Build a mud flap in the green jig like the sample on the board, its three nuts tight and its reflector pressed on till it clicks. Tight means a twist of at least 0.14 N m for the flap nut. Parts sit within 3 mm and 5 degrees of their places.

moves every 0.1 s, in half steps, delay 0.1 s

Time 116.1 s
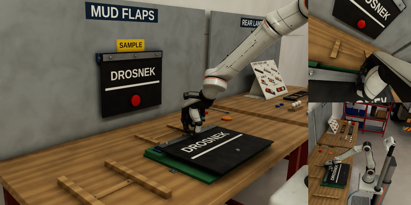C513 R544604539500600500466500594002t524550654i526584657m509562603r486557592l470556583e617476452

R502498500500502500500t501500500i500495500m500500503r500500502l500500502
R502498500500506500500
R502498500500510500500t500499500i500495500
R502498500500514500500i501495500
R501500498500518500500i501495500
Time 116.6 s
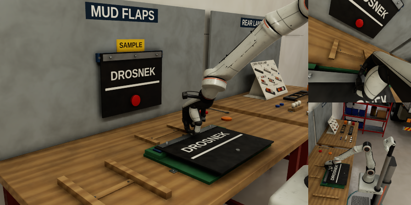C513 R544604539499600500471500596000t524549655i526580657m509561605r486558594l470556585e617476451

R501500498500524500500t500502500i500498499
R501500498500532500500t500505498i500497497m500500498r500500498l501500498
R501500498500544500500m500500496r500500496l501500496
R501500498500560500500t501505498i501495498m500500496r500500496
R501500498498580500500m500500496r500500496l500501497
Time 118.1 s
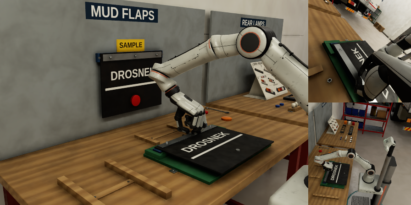C513 R543603537500600501587501451000t524551655i526578658m510563593r486560583l470559575e584507481

R501504504497610503500
R501504504497608505500t502511495m500501498r499501498l500501498
R503504505499602504500
R503502505499570504500
hold
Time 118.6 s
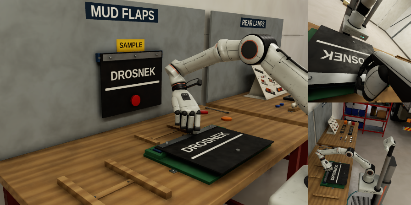C513 R542603537501600501516501401000t524551655i527579658m510564590r485560580l469559573e592509490

R505502503499506504500
hold
hold
R502498500500500500500
hold
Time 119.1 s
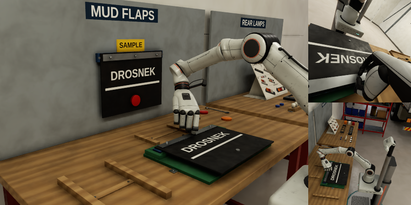C513 R542603537500600500513500401000t524551655i527578658m510564590r485560580l469560573e592509490

hold
hold
R504500499500496502500m500500499r500501499
R504500501500482502500t501505497i500495497
R507502502500466500500t500499500i500501500m500500501r500499500
R506502501502448500500m500500501r500499500
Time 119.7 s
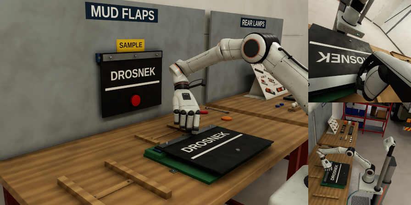C513 R542603537499600500518500402000t524551655i527578658m510564589r485561580l469560573e592509490

R504502501502430500500t500498500i500502500
R501500498501410498500t500497500i500502500
R501500498501396498500t500496500i500503500
R501498498501388498500t500499500
R503496497503388495500t500501500i499503500m500499503r500499502l500499502
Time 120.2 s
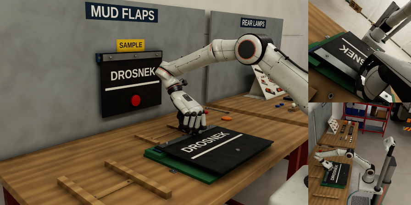C513 R543604538498600500578502437004t524548655i527582658m510564590r486560580l469560573e585508484

R503496497503388495500t500502500i499502499m500499508r501498506l500497504
R502496500503386497500i499501499m499498510r501499505l501496506
R502496501504388499500t500501500m499499510r500499509l501498507
R502498501504386499500
R502498500504390499500i500499500r499499505l501501504
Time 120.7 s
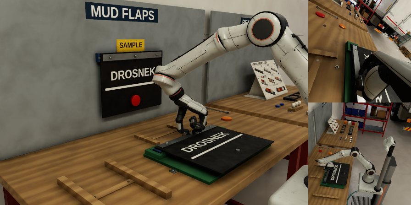C513 R544604538499600500589501546003t524549655i526585657m509562602r486558589l469556580e593489463

R502498500504394499500l501500502
R502498500504396499500r500500501
R502498500502400500500t500501500
R504498499502410501500
R504496499502422501500
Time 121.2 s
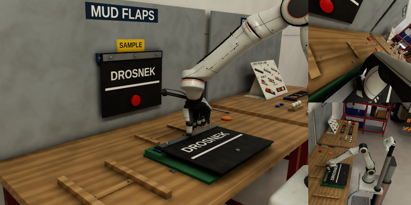C513 R544604539500600500513500599003t525549655i526584657m509562604r486557592l470556583e611478453

R504498499502428501500t499502499
R502498500500442502500t499502499
R502496500500470502500
hold
R502498500
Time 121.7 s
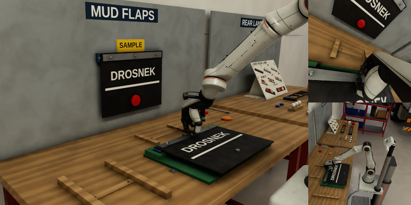C513 R544604539500600500466500594002t524550654i526584657m509562604r486557592l470556583e617476452

hold
R502498500500502502500i500495500m500500502r500500502l500500502
R502498500500506502500t500499500
R502498500500510500500i500494499r500500501
R502500500500514500500i501494499
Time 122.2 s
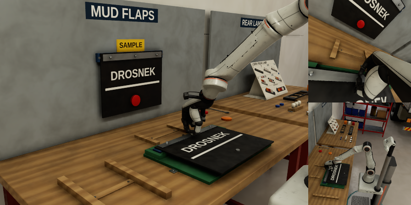C513 R544604539499600501468499595000t524550654i526581657m509561605r486557594l470556585e617476451

R502500500500518500500t500501500i500498499
R501500498500524500500t501504499i501497498m500500498r500500498l501500498
R501500498500532500500m500500496r500500496l501500496
R501500498500544500500t501504499i501496498m500500496r500500496
R501500498498560500500m500500496r500501496l500501497
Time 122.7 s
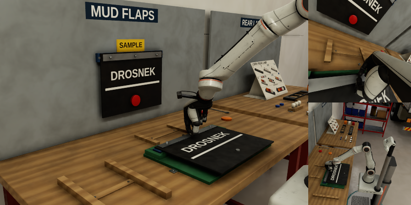C513 R544604539499600501488499599000t524550654i526578657m509562603r486557592l470556583e615476452

R500500498498578500500i500496498
R500500498498592499500
R499500496498600499500
R499502496498606499500t501505498i501496498m500501498r500500498l500500499
R498502499498610499500t501506498i501495498m500501497r499501497l500500498
